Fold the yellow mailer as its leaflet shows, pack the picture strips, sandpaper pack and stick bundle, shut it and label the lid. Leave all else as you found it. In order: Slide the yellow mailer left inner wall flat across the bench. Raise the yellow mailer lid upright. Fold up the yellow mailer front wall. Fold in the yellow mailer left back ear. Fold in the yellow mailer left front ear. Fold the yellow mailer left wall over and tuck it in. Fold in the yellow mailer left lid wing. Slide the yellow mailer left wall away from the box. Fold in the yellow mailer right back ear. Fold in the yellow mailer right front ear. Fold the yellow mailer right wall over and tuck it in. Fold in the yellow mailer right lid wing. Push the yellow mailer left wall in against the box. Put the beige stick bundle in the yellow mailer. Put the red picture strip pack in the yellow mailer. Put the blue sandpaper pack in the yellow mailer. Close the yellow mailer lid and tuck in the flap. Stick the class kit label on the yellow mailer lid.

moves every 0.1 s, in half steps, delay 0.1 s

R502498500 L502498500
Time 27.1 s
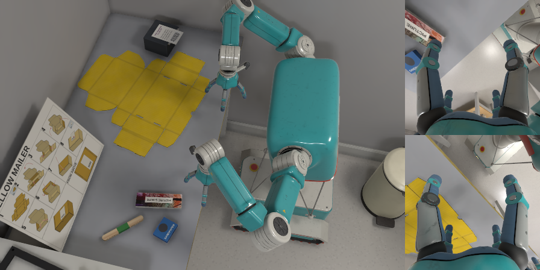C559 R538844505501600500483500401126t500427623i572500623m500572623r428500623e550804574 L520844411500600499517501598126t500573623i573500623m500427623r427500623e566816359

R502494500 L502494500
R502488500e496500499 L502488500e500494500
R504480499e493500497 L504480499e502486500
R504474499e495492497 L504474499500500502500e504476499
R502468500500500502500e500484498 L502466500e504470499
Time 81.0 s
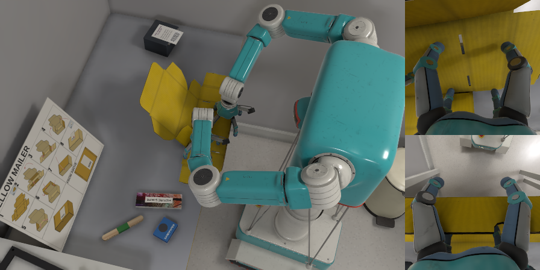C559 R540868489497600501416498445124t500432623i568500623m500569622r431500622e578790544 L518866456501600500544500410121t500568623i568500623m500434624r432500623e519793385

Lm500497499
Rm500496502 Lm500497499
Rr508500503 L496500501
Lm500497499
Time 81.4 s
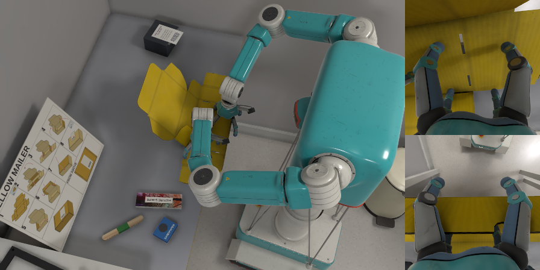C559 R540868488497600501416498445123t500433623i568500623m500569623r431500623e579790544 L518866456500600501544500410122t500568623i568500623m500433623r432500623e519793385

Rm500496502 Lm500497499
L501500494m500497499
Rm500495502 L506500478
L507500460m500497499
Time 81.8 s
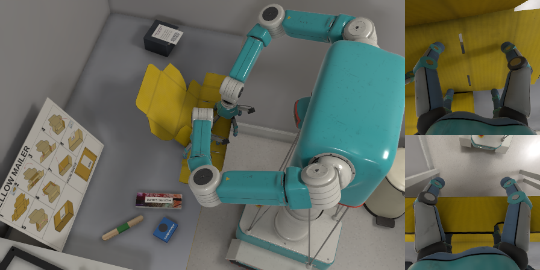C559 R540868489496600501416497445123t500433623i568500623m500569623r431500623e579790544 L518866455500600501544500410124t500568623i568500623m500431623r432500623e519793383

Rt500499500r509500502 L501500443498498500500e492492449
L495500428498496500500m500499500e492488434
L488496417500496500500m500501501e495488420
L486494413m500502501e498484415
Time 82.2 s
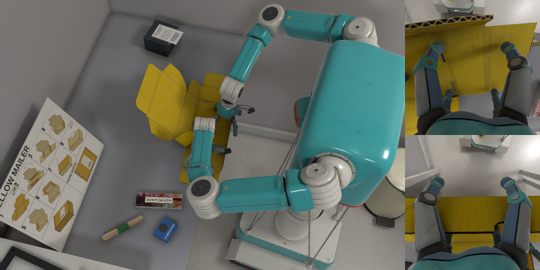C559 R540868489496600501417497445123t500432623i568500623m500568623r432500623e579790544 L518866442500600500546500411126t500568623i568500623m500429622r432500623e518791369

Rt500501500 L487490419500502500500
Rm500495502 L497490431500506498500m500502500
L513492449500506498500
Rm500494502r510500503 L531494462500506500500
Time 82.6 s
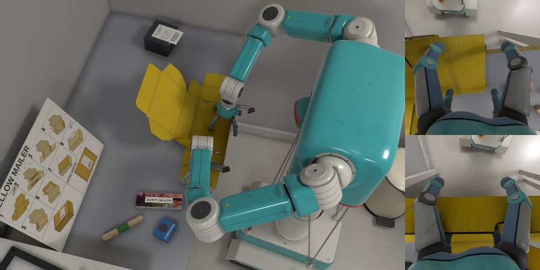C559 R540868489496600500417497445123t500432623i568500623m500568623r431500623e579790545 L517864425500600501544501410123t500568623i568500623m500432623r432500623e519788354

L555498469498508500500
Rm500494501 L574502474498510500500
L591502477500512500500
L589502477500512498500
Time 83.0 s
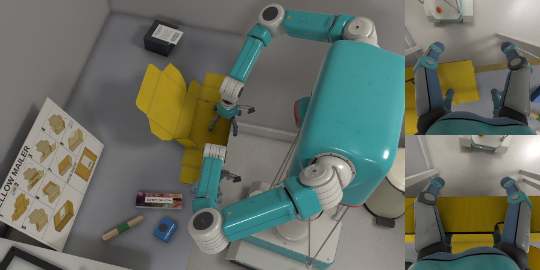C559 R540868488496600500416497445123t500432623i568500623m500568623r431500623e579790545 L528864419500600500539501408123t500568623i568500623m500432623r432500623e520788349

L576500480500510498500
Rr511500503 L558500493498506500500
Rm500493502 L538502507496504501500
L520506521496502499500
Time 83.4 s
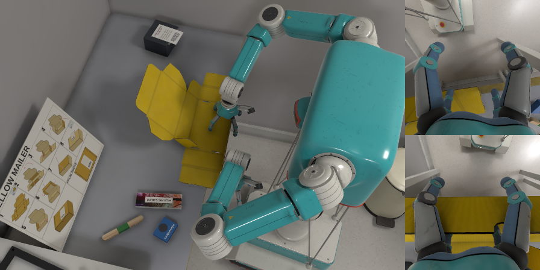C559 R540868488497600501416498445123t500432623i568500623m500569622r431500623e579790544 L545864416500600501532501405123t500568623i568500623m500432623r432500623e522792348

Rm500493503 L504506530496502499500e492508542
Rr511500504 L487504529
L470500522498502500500
L456500516498506500500
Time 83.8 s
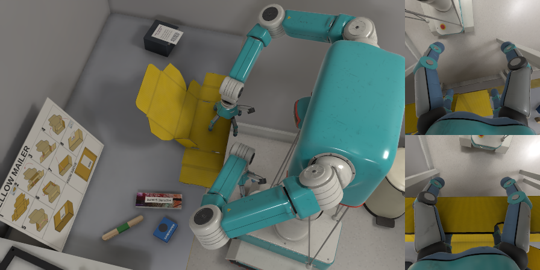C559 R540868489496600501417497445123t500432623i568500623m500568623r432500623e579790544 L547865421500600498531498405123t500568623i568500623m500432623r432500623e521795356

Rr512500503 L448498516500514498500
Rm500492502 L443498523500524498500
L443498531500532498500
L451498540500536498500m500499500
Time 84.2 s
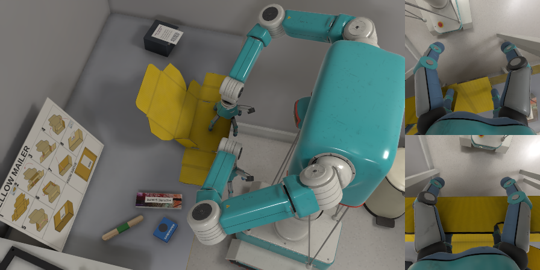C559 R540868488496600501417497445122t500432623i568500623m500568623r432500623e579790544 L535866425500600497517497402122t500568623i568500623m500433623r432500623e518790360

L461498542500536500500m500498500
L474500546502536500500
L481500548502536498500m500497499
L485500550502534498500
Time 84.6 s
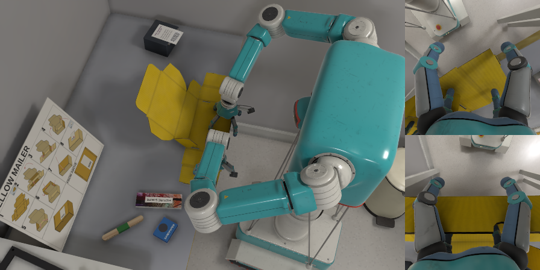C559 R539868488496600501417497445122t500432623i568500623m500568623r432500623e578790544 L528866433499600497493497400122t500568623i568500623m500433624r432500623e517789366

Rt500500499 L490500553504532499500
L497502549504526499500m500497499
L506502542504518499500
L513500534502510500500m500496499
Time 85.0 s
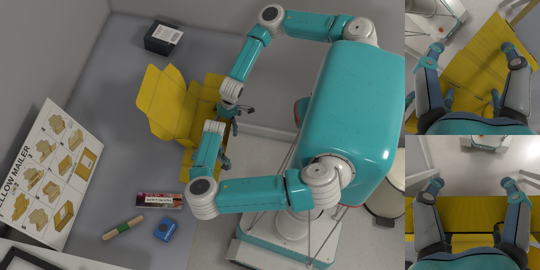C559 R539868488496600501417497445122t500432623i568500623m500568623r432500623e578790544 L526866444500600500470500405122t500568623i568500623m500433624r432500623e517789375

Rr512500502 L517500527
Rt500500501m500493503 L516500519
Lm500498499
Rr512500503 L495498497
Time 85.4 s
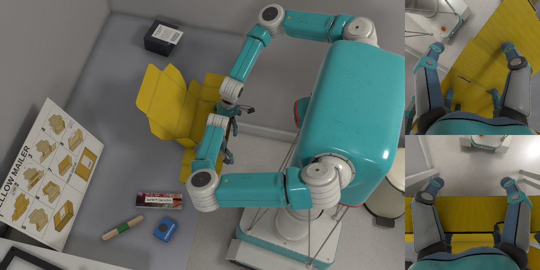C559 R539868488496600500417497445122t500432623i568500623m500568623r432500623e579790545 L530866450500600500466500406124t500568623i568500623m500431623r432500623e518790381

L485498485e495490487
Rm500493502 L479498473500498498500
L479498465498494500500
L486498456498486500500m500501500
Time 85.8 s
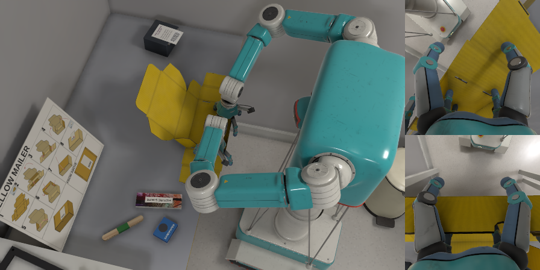C559 R539868488496600500417497445122t500432623i568500623m500568624r432500623e579790545 L527866446500600500467500406125t500568623i568500623m500430623r432500623e517788376

L496498444496478501500
L501498443496474501500m500501500
L505496450498474500500m500501500
Rr512500504 L511496463502472498500
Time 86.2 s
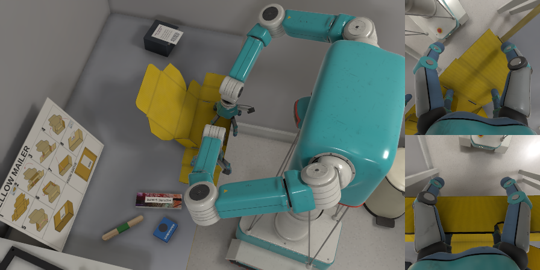C559 R539868488496600500417497445122t500432623i568500623m500568623r432500623e579790545 L526866436500600498480498402124t500568623i568500623m500431623r432500623e517788368

L517496472505470495500
Rm500493501r513500504 L520496478509468494500
L521496480509466494500
L523498479509466494500
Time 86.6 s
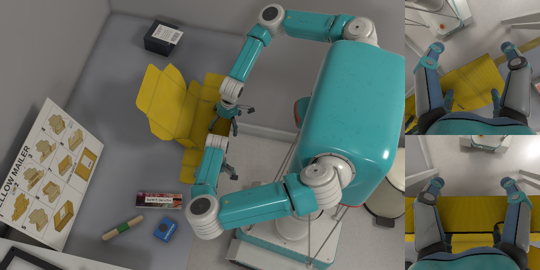C559 R539868488496600501417497445122t500432623i568500623m500568623r432500623e579790544 L530865429503600502503502400123t500568623i568500623m500432623r432500623e518789359

L523498479511466494500
Rm500493502 L522496478511464494500
L520496478509464494500
L523496479509466492500
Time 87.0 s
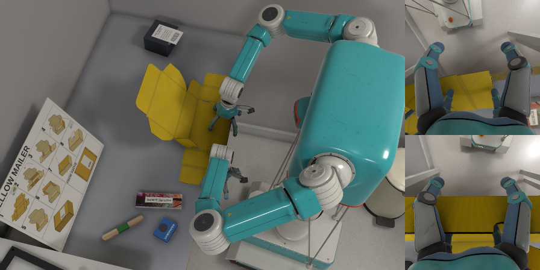C559 R539868488496600501417498445122t500432623i568500623m500568623r432500623e578790544 L535864425505599511530509405123t500568623i568500623m500432623r432500623e521791349

Rm500493503 L523496479509466494500
L523496479509466494500
Rr513500503 L523498479511466494500
L519498482509470494500e519502462
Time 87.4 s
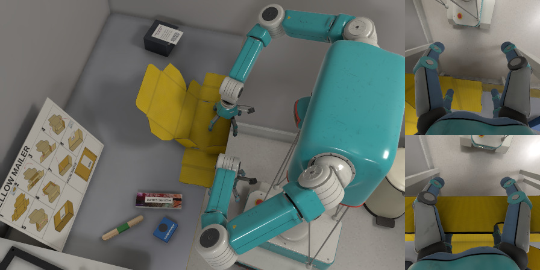C559 R539868488496600501417497445122t500432623i568500623m500568623r432500623e578790544 L541864420506598519554513417123t500568623i568500623m500432623r432500623e526793340

L515498485505476495500
L509498492504486497500
L503498495
hold
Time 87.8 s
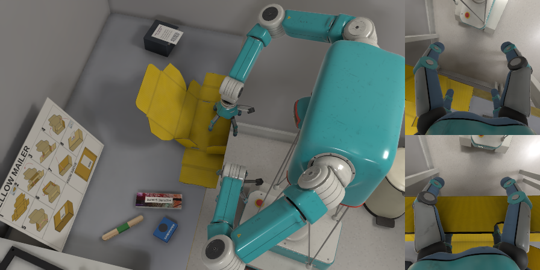C559 R539868488496600501417497445122t500432623i568500623m500568623r432500623e578790544 L544863417506597525569515429123t500568623i568500623m500432623r432500623e530794333

L498498502500500500500
hold
hold
R507518505498502490500t500501500 B500500501
R511518504 L498500498 B502500504
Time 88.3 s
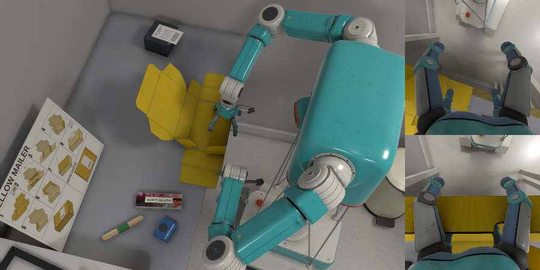C559 R539868488496600501417497445122t500432623i568500623m500568623r432500623e579790544 L544863417505596526569515429123t500568623i568500623m500432623r432500623e530794333

R515518505m500493502 L499500496500498500500 B504500509
R522520506499504492500 L500498492500496500500 B506500514
R523520504499504492500 L504498487500496500500 B508501518
R527518503498504490500 L502500487500496500500 B509501521
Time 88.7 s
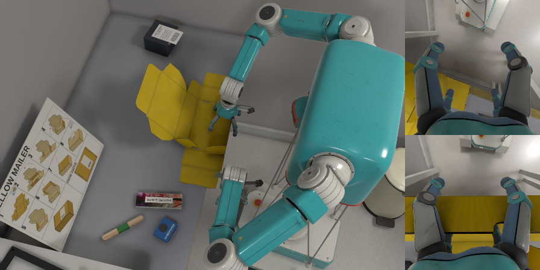C559 R539868488496600501417497445120t500433623i568500623m500566624r433500623e576790546 L543863415504596526572515432123t500568623i568500623m500432623r432500623e531793331

R529520503498502490500t500499500m500496501r511500502 L498500490 B510501521
R534520508498504490500m500497501e510506510 L497498494 B510502521
R537520511498504488500 L497498496 B510502521
R537520511498504488500m500498501r510500502 B509503518
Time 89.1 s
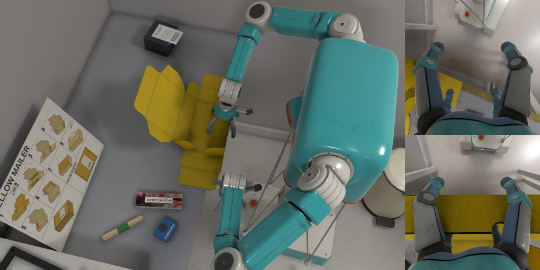C559 R537868487496600500418497443120t500432623i568500623m500565624r434500623e565789548 L541863409502596526577515439123t500568623i568500623m500432623r432500623e536793324

R535520512498504490500m500499501 L496500501 B508504515
R531520513498504490500 L496500503 B507504512
R527520511500504490500m500500501r509500503 L495498505500502500500 B505505508
R521520512500504490500m500501501 L495498507500504500500 B503505503
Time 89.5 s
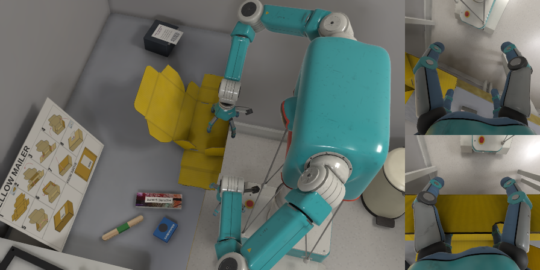C559 R537868486495600500418496443119t500432623i568500623m500565624r434500623e561790551 L539863407501596526580515442123t500568623i568500623m500432623r432500623e538793322

R519520513r508500503 L498498509500504500500
R515520514500504488500t500501501m500501500 L497498507
R513520514r508500503 L497498505500502500500
hold
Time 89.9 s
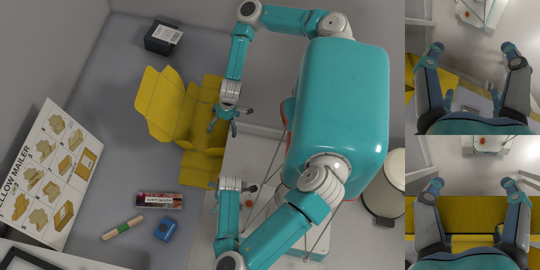C559 R538868487496600501418497443123t500432624i568500623m500568623r433500623e560790551 L538863408501596526579515440123t500568623i568500623m500432623r432500623e537793323

Rr508500503
R510520510496506491500
Rt500500499
Rm500497501r507500502
hold
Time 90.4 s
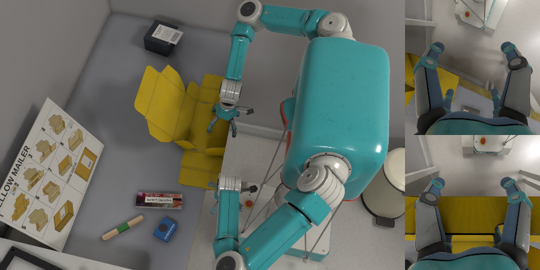C559 R538868487496600501418497443123t500433624i568500623m500569623r433500624e560790551 L538863408501596527578516440123t500568623i568500623m500432623r432500623e537793323

hold
R500502502500500498500 L509500504506498497500t500505500i505500500m500495500r494500500 B500500500
R500506502499500496500m500496501r507500502 L520504508511494494500
R500508500495502493500t500499500 L532510510518490488500
R502512502r504500501 L543514514526488485500i501500500
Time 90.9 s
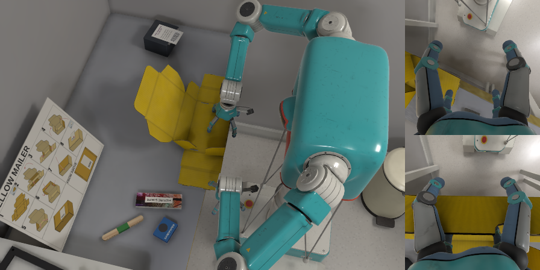C559 R538868487495600502418497443122t500432623i568500623m500568623r435500624e560790551 L541864410504595532580516443126t500573623i573500623m500427623r426500623e540795321

R502514502497500493500r504500501 L548516515528486485500
Rr504500501 L546516516528486485500r501500500
Rr503500501 L537520515530488484500
Rt500501500 L527526513532492486500
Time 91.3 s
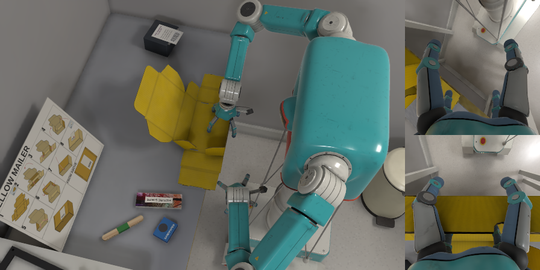C559 R538868487496600501418497443123t500431623i568500623m500568623r434500623e560790551 L550867413509587549587517454126t500573623i573500623m500427623r427500623e547799317

L514534510534496487500
Rr502500501 L501536506535498489500
Rm500498500 L496528503527500493500e479488510
L492520501518500497500e470486516
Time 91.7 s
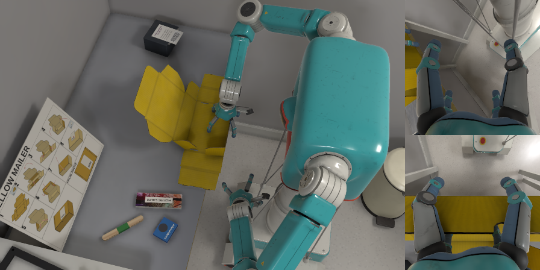C559 R538868487496600501418497443122t500432623i568500623m500567623r434500623e560790551 L554874416514570569590519462126t500573623i573500623m500427623r427500623e552801314

Rr501500501 L494518501514500497500e488500510
Rm500498501 L496516503514500497500e511518502
L489514506514500497500e528532497
Rt500500501r500500501 L479512508512500498500
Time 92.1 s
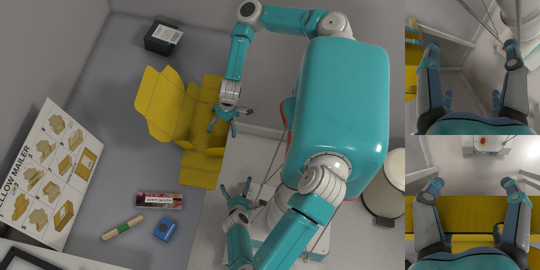C559 R538868487496600502417497444122t500432623i568500623m500567623r434500623e560790551 L553878416515561577591522465126t500573623i573500623m500427623r427500623e549801316

L468506512508500499500
L456500516
Rt500501500r500500501 L458492514
Rm500498501 L471482509
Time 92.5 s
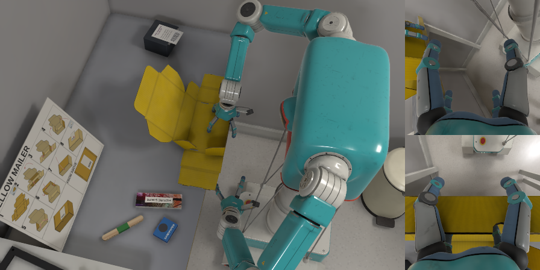C559 R538868487496600501417497444122t500432624i568500623m500568623r434500624e560790551 L546880418516557581591523466126t500573623i573500623m500427623r427500623e553807317

Rr499500500 L487464507
Rr499500500 L497444505496500501500
L500438508492500501500e440424505
L500446512488498502500e432420517
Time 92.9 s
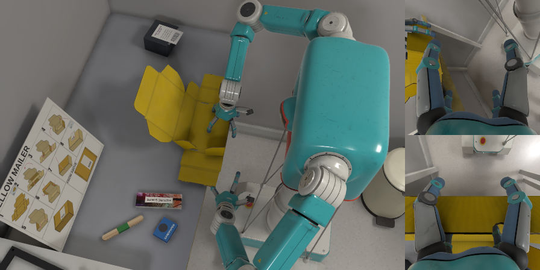C559 R538868487496600502417497444121t500433623i568500623m500568623r433500624e560790551 L542873419516558580591523466126t500573623i573500623m500427623r427500623e549801317

Rr498500500 L501452514486500503500e450440517
Rt500499500 L505450517486500503500m500499500e481472506
Rm500499501 L507444527478500504500
L507440537469500506500
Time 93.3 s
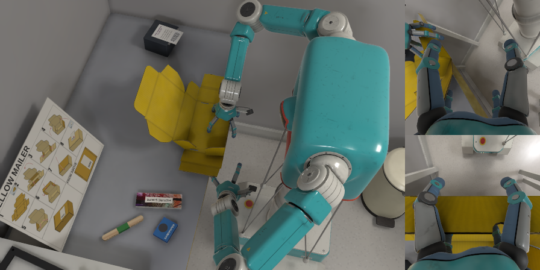C559 R538868487496600501418497444122t500432623i568500623m500567623r432500624e560790551 L543861423515567573591520463126t500573623i573500623m500427623r427500623e538789320

L505444546465500509500
Rt500500499r499500499 L506450552465498509500
L508458555465498509500
L509466559465500507500
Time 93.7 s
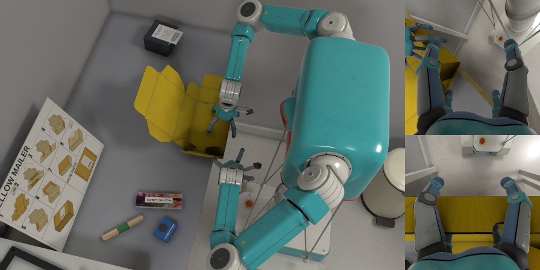C559 R538868487496600501418497443122t500432623i568500623m500568623r432500624e560790551 L545851431511582557590516459126t500573623i573500623m500427623r427500623e531791330

Rt500501500 L509476559467500506500
L508484555471500506500
L506494544480500504500
L506498529488502502500m500498499
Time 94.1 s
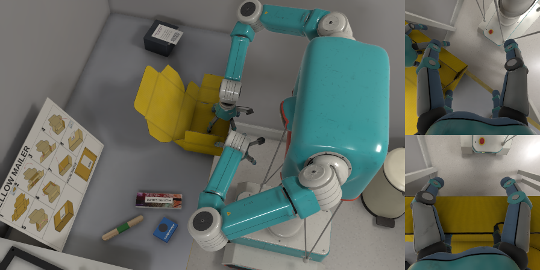C559 R538868487496600500418497443122t500432622i568500623m500568623r432500623e560790551 L547846443507593535589510456126t500573623i573500623m500428623r427500623e519791355

Rt500500501 L501500508492502501500
Rr499500501 L497498484492502501500
Rm500499500 L490500459488502502500
L485506442484502501500m500499499
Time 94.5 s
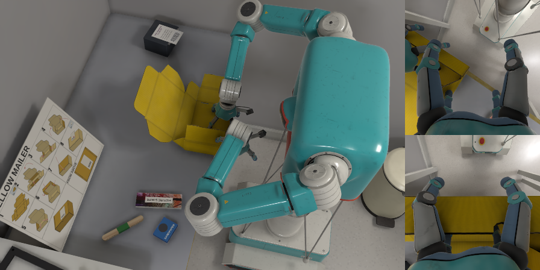C559 R538868487496600500418497443122t500432623i568500623m500568623r432500623e560790551 L547845444505596527589508456126t500573623i573500623m500426623r427500623e518790362

L486514436484500501500e501480461
R501512506 L486522437486500503500
L489532443
L490536449496500501500m500501501
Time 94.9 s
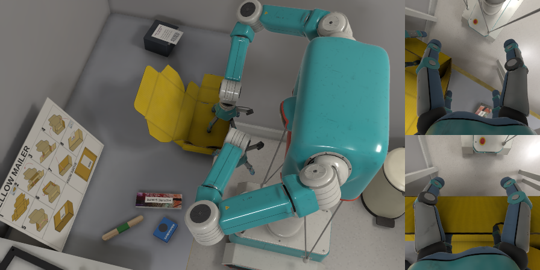C559 R538868487496600501418497443122t500432623i568500623m500568623r432500623e560790551 L544848431503599517589505455126t500573623i573500623m500426622r427500623e518786354

L493530463
L496520478
L496510491
Rm500498501 L498502498
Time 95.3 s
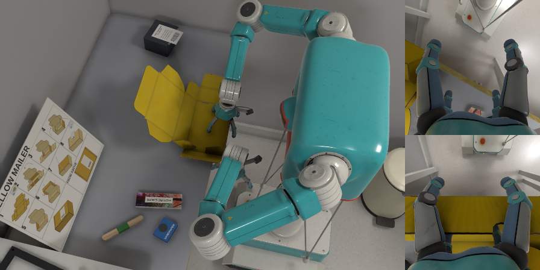C559 R538868487496600501418497443122t500432623i568500623m500568623r432500623e560790551 L543855422503599515589504454126t500573623i573500623m500426623r427500623e521788346

hold
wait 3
Rr500500499 L498498502
hold
Rt500501499 L498498502
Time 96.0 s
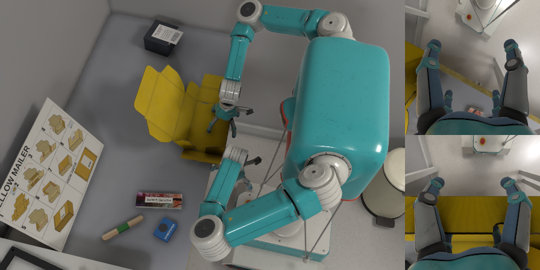C559 R538868487496600501418497443122t500432623i568500623m500568623r432500623e560790551 L543856422503599515589504454126t500573623i573500623m500427623r427500623e521788345

hold
hold
Rr500500501 L500498498t500499500i499500500m500501500r501500500
L498492488t500490500i490500500m500510500r509500500
Rt500499501 L494488477t500488500i488500500m500512500r512500500
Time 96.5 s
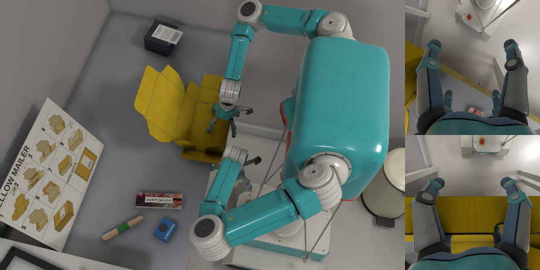C559 R538868487496600500418497443122t500433622i568500623m500568623r432500622e560790551 L543855422503599515589504454126t500573623i573500623m500427623r428500623e521788345

L487488474500504500500t500489500i489500500m500511500r511500500
Rm500497501r500500501 L481490475500506500500t500492499i490500499m500510499r510500499
L473492485502510500500t500494500i489500500m500511500r510500500
L466496494504514501500t500495500i489500500m500511500r511500500
